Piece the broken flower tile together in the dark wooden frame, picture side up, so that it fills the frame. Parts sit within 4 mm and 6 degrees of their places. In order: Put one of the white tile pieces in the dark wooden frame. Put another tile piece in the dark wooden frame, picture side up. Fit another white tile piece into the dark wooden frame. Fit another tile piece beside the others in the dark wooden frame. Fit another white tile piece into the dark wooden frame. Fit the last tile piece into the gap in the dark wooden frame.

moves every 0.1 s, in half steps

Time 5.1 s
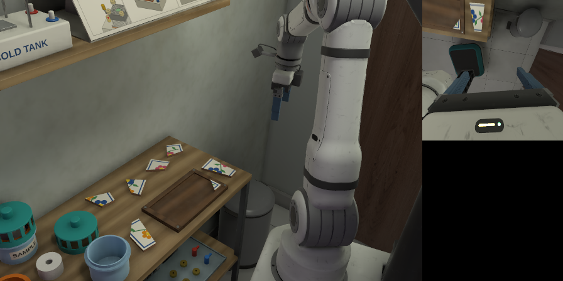C534 R555648511501600500537500593110e559547429

hold
R500504500
R500516500e500516500
R500534500e500534500
R500548500e500546500
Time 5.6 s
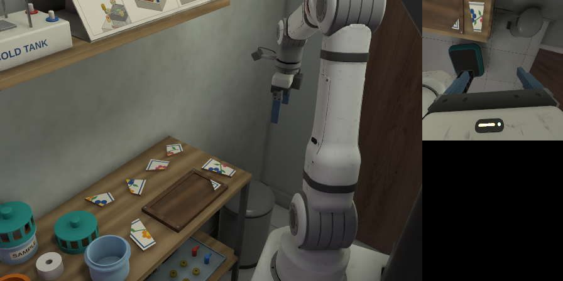C534 R555651511501600500537500593110e559550429

R500554500e499548504
R500552500e499546504
R500546500e500544500
R500542500e500544500
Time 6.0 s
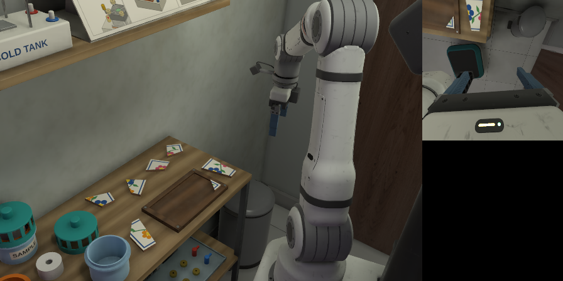C534 R555660511501600499537500593110e559559429

R500542500e499544498
R500542500e500544500
R500542500e499544498
R500534500e501544496
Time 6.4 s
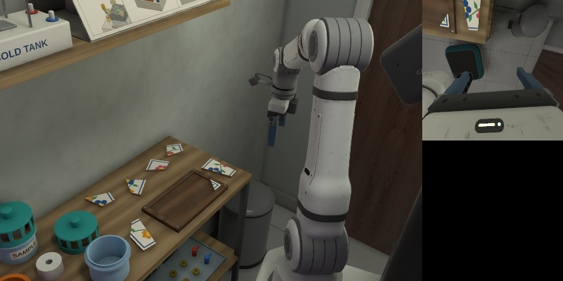C534 R555670511501600499537500593110e559568429

R500520500e500532494
hold
hold
hold
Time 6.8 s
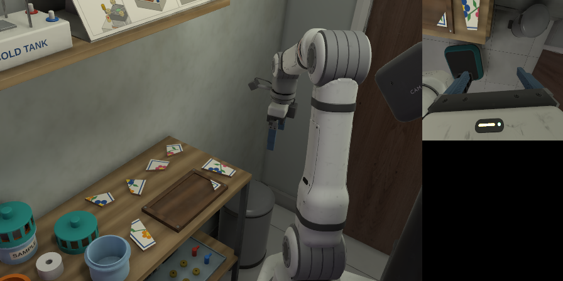C534 R555672511501600500537500593110e559572428

hold
hold
R486500490500490500460
R469502474501474502460
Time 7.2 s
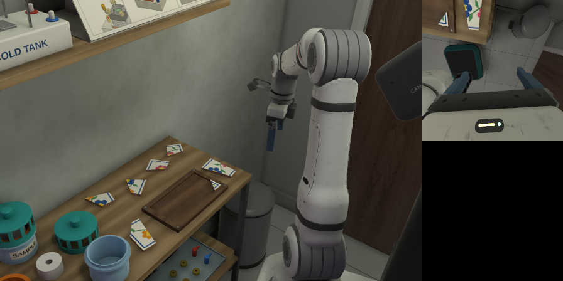C534 R553673510501600499533500594108e559572428

R438502450501450502460
R413504429501428502460
R396508415500416500467
R391510413500412500500
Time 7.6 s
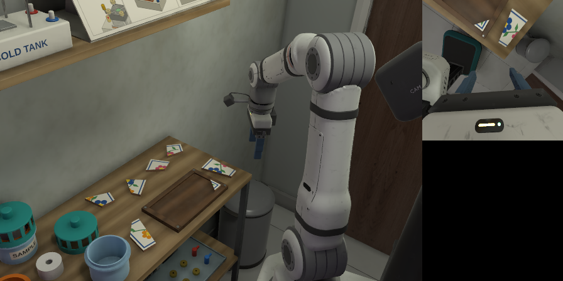C534 R536674496500600500485500599072e557570419

R390514411500410500500
R390516411501408502500
R392520410501410502500
R392524410498410501500
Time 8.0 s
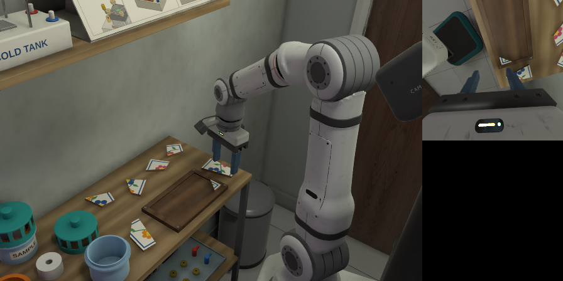C534 R514677478500600501430500571061e555569412

R390530411498410501500
R391534413498410501500
R393536412501412502500
R395540411499414503500
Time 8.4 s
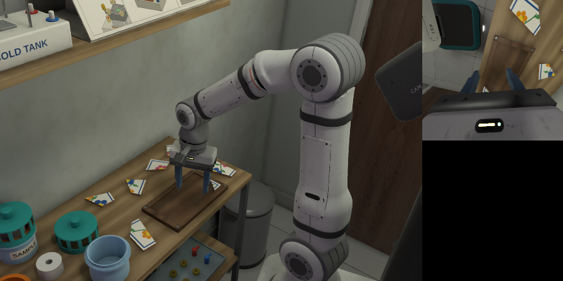C534 R493684461501600501401501517061e550570412

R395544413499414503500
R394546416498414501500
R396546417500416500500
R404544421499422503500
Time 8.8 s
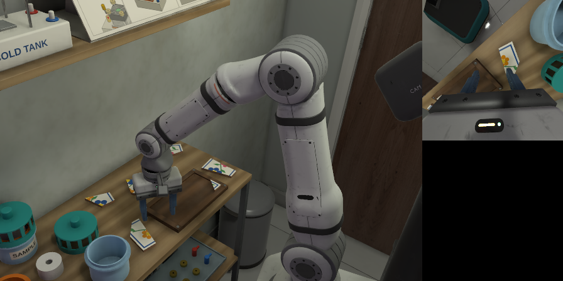C534 R473693445501600501409501459061e537572414

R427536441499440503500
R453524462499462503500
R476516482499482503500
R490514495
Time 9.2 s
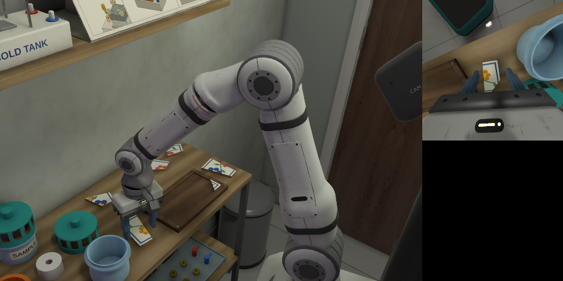C534 R464698438500600500421500439061e528575415

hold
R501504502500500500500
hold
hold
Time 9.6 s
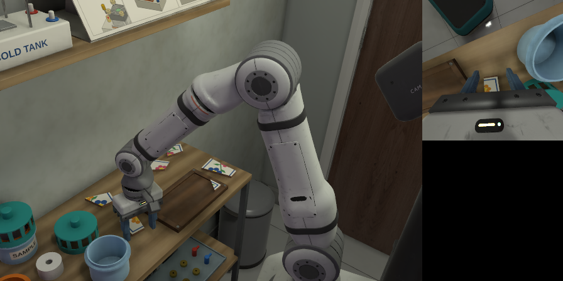C534 R464698438500600500421500438061e527575415

hold
R495496510
R486492523
R473490546
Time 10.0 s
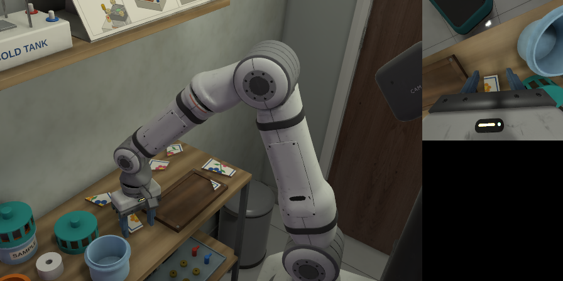C534 R462698441500600500421500438061e526576416

R463492564
R466496559500502500500
R477500539
R488506516
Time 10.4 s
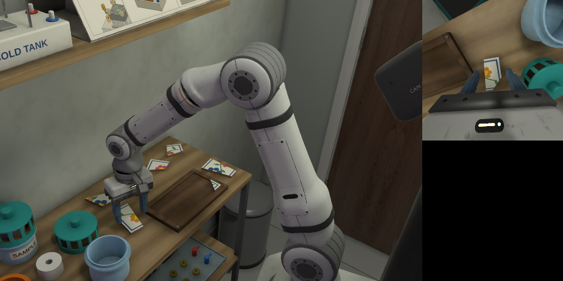C534 R456697451500600500421500439061e521578421

R497510505
hold
R500502500
R500500500
hold
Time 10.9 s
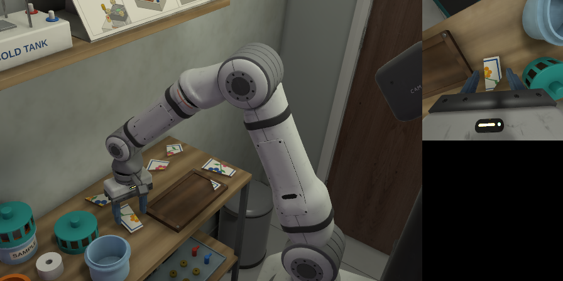C534 R456698451500600500421500439061e520579421

hold
R497506503
R494512508501498497500
R493516511
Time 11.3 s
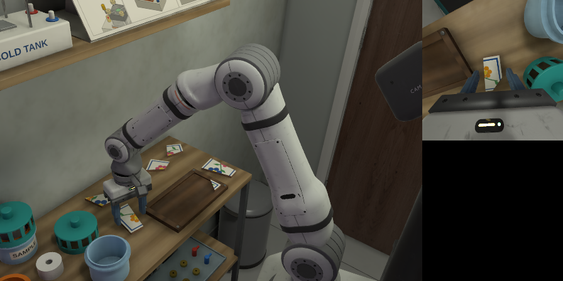C534 R456700452501600500421501439061e519580422

R494516508
R497520503
R498520501
R500514500
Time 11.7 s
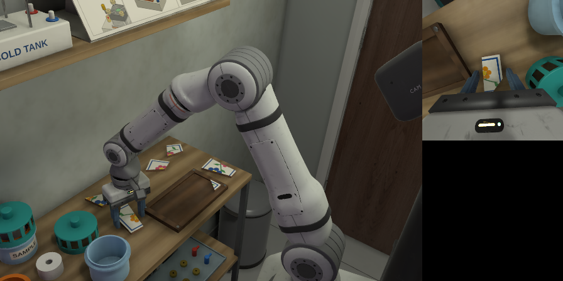C534 R455704453501600500421501439061e516582424

R502506499
hold
R500500500
R500500500500500500472
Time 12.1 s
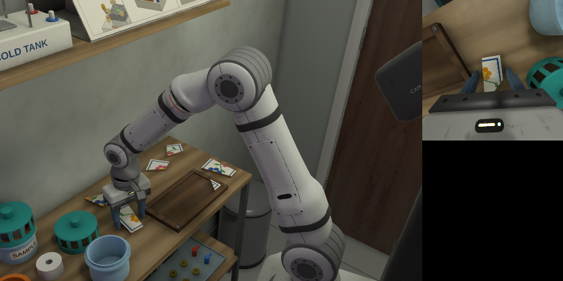C534 R455704453501600500421501439061e516582424

hold
R500500500
hold
hold
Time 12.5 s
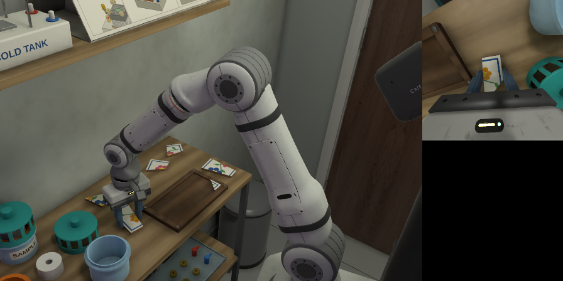C534 R455704453501600500421501439044e515582424

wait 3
R500480500
R503464501500502500500
R508464506500512500500
R514480512500526500500
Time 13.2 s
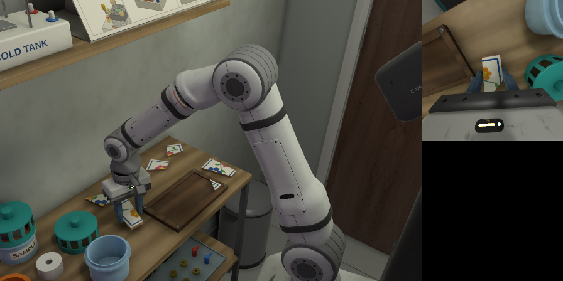C534 R456699454501600500419501441044e518580423

R527488527500554500500
R542488539500578500500
R552488546500594500500
R553490548500598500500
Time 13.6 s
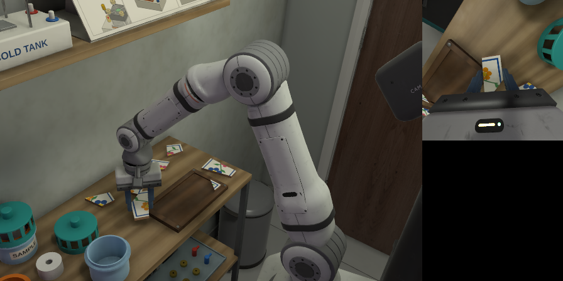C534 R463697460501600500401501485044e523578424

R554492550500598500500
R554492550502598499500
R554494550502600499500
R551496549500600500500
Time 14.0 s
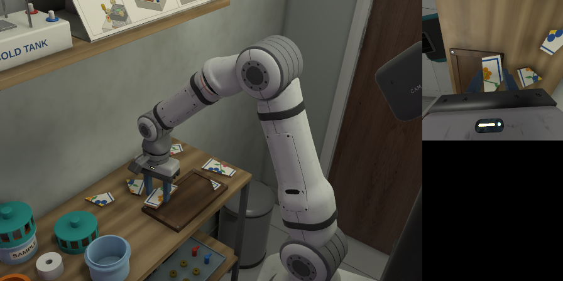C534 R473696470501600500414500551044e529577427

R553498548500600500500
R553498548500600500500
R554500550499600498500
R552500551500598500500
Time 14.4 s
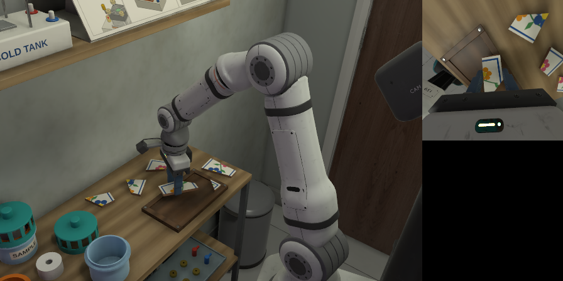C534 R484695480500600500467500594044e534576430

R552504551502598499500
R553504548502598499500
R552506546499598498500
R548508546500592500500
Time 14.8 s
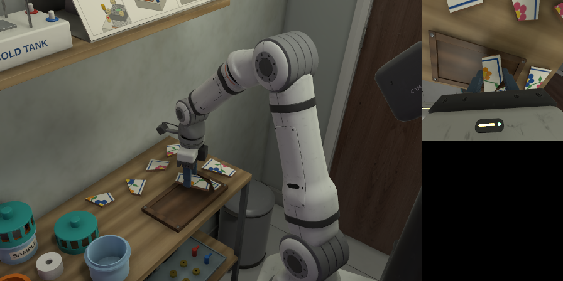C534 R495696489501600500533500594044e537577434

R536508535500570500500
R524506522500544500500
R511508509500522500500
R503510503
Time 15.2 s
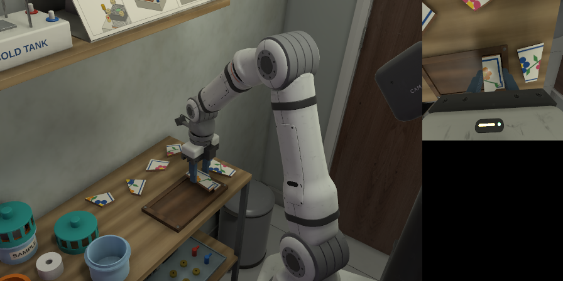C534 R500698494500600500565500576044e538577437

R500508500
hold
hold
hold
R502500499
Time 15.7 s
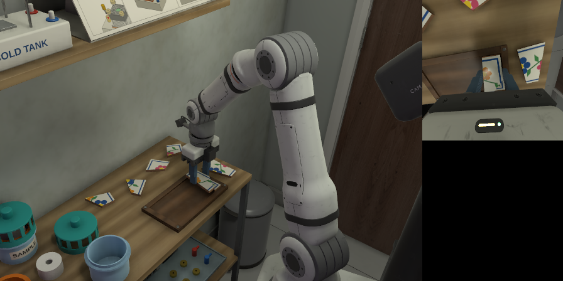C534 R500699494500600500565500576044e537578437

R504502501499498498500
R504506501
R500508500
R500510500
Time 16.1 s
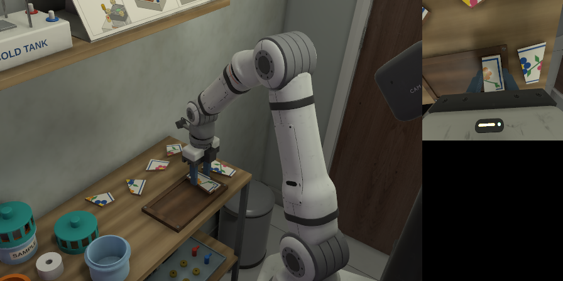C534 R500700494501600500565499576044e537578438

R500510500
R503508503
R503506503
hold
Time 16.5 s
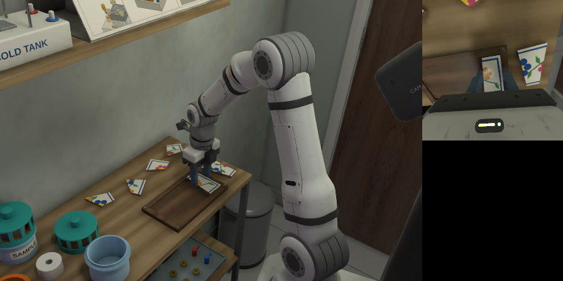C534 R501702495501600500565499576044e537579439

R501502502
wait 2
R500502500500500500510
R500500500501500502507
hold
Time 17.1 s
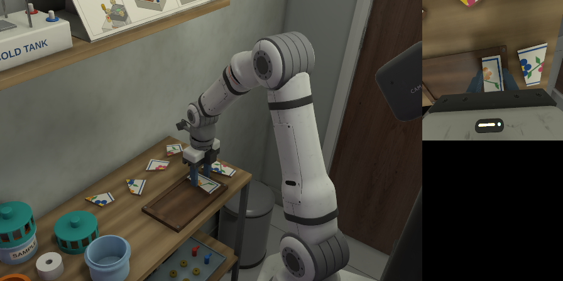C534 R501702495501600500565500576048e537579439

hold
hold
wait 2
R500488500
R499476503500498500514
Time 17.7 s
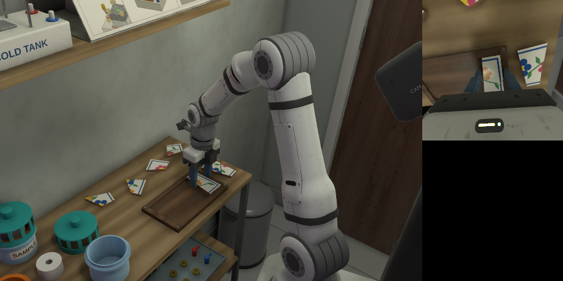C534 R501702495500600500565500576051e537579439

R494472514500490500500
R485480532500476500500
R468486566500450500500
R453486597500428500500
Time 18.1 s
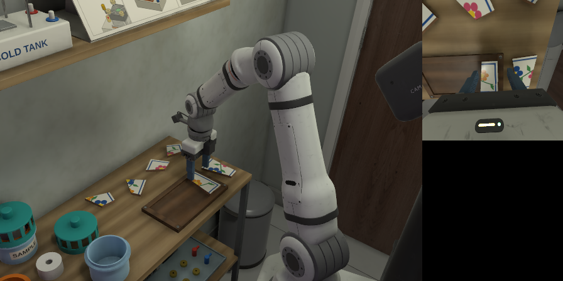C534 R499697499500600500556500583065e536580441

R444488616500414500500
R441492619500410500500
R443498619500410500500
R445504612500414500500
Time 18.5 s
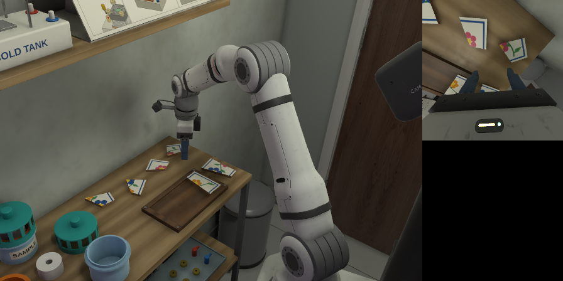C534 R488695522501600499500501600065e528591457

R460508586503434501500
R473508555503458501500
R489508524503480501500
R496512508
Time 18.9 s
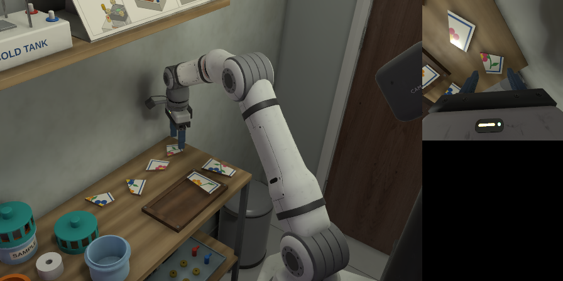C534 R480697538501600499460501591065e523601466

R500510500
hold
hold
hold
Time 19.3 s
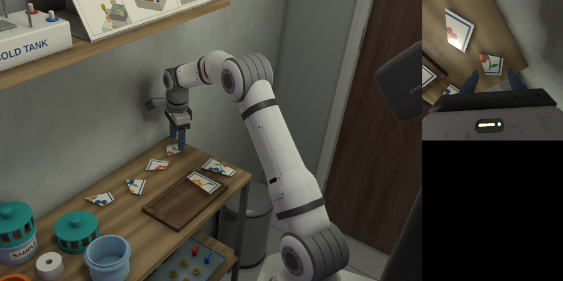C534 R480698538501600500459501591065e523601466

hold
R501512502
R501524502
R501530502
R501524502
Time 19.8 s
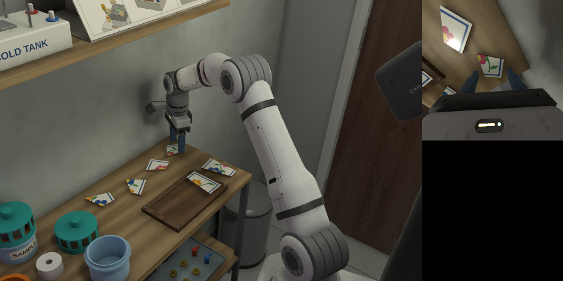C534 R480702538501600500459501591065e522602467

R500514500
R500506500
hold
R500500500499500498472
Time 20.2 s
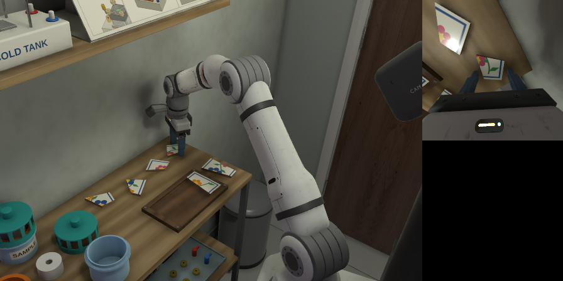C534 R480704538501600500459500591065e522603468

hold
hold
hold
hold
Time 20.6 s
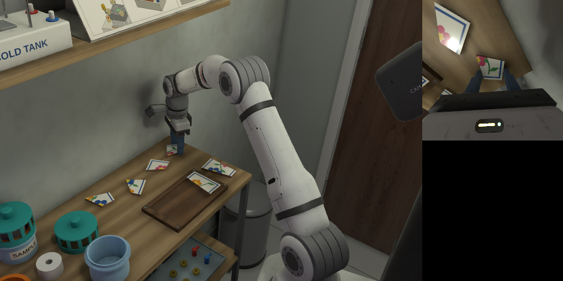C534 R480704538501600499459501591048e522603468

hold
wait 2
R500480500
R501462497501502502500
R502462487501512502500
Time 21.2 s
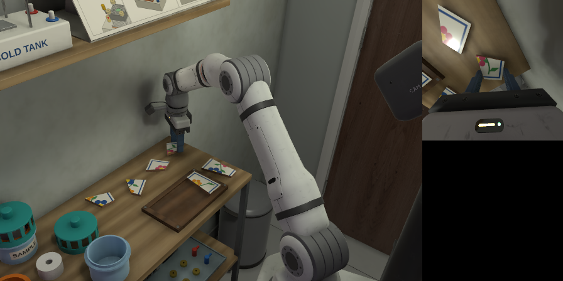C534 R480701538501600500460501592048e522602467

R503480470500526500500
R502490441499550498500
R503488415500574500500
R505486396500588500500
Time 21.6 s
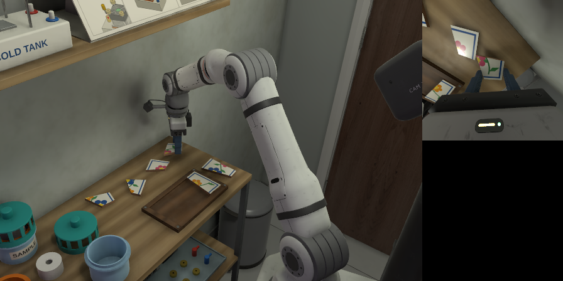C534 R481698528501600500491500600048e524594459

R506488391500592500500
R506492391498594501500
R506492391498596501500
R506494391498596501500
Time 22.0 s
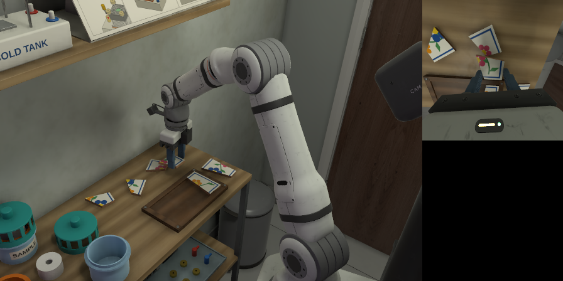C534 R482696506501600500553500585048e528584445

R506496391499594498500
R506498391499594498500
R506500391498594501500
R506502391498596501500
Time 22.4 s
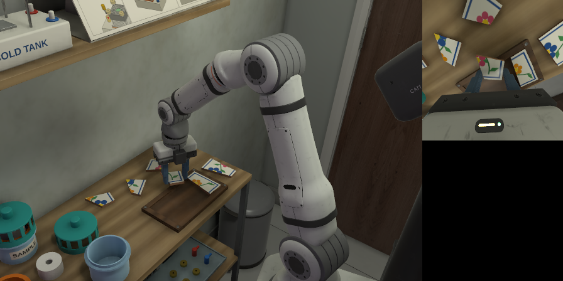C534 R483695484501600500593499536048e532578432

R506504393500596500500
R507506395500594500500
R507508401500586500500
R506508425498566501500
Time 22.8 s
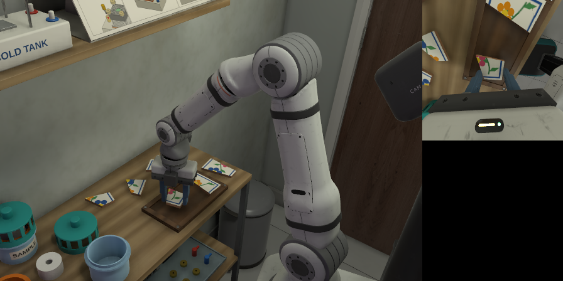C534 R484697463501600501596499473048e536574422

R501508451498544501500
R500510479498522501500
R500512492
hold
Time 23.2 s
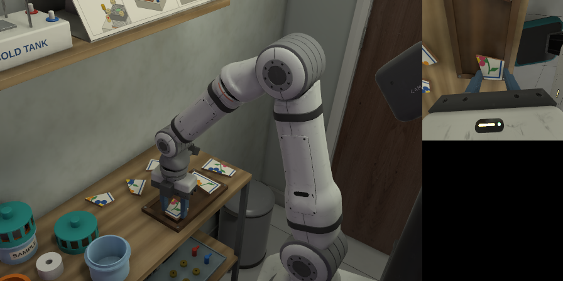C534 R484699457501600500589499454048e536573420

hold
hold
R501500504
R501502504503500501500
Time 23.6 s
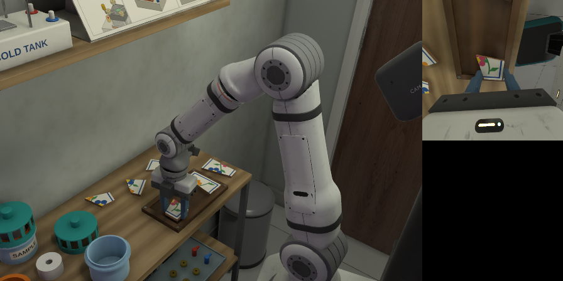C534 R484699457501600500589499455048e536573420

R501506504
R501508502
R500510500
R500510500
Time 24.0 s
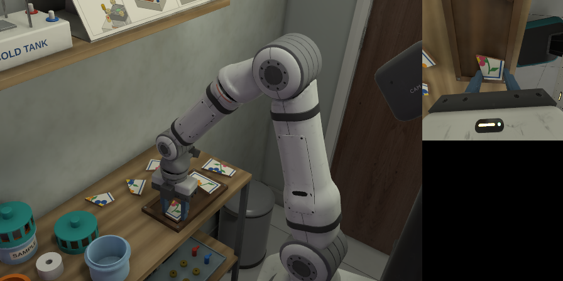C534 R484701457500600500589500455048e535574421

R501508497
R503508497
hold
R499502498
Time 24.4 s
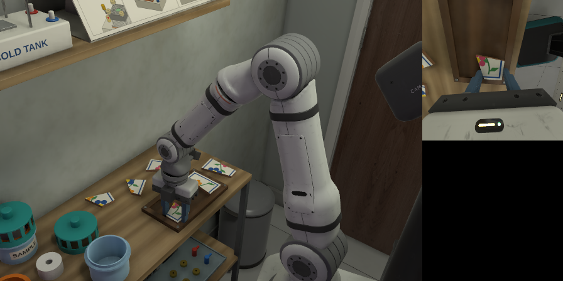C534 R485702457500600501589500455048e535574421

hold
hold
hold
R500502500500500500510
R500502500498500501507
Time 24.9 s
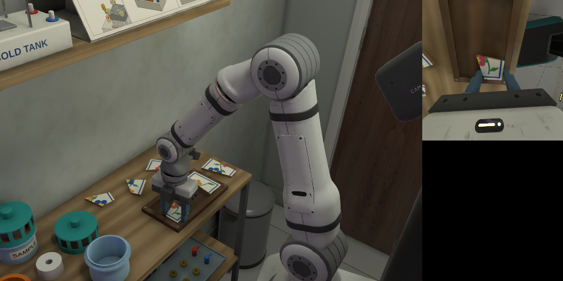C534 R485702457500600501589500455052e534574421

hold
hold
hold
hold
hold
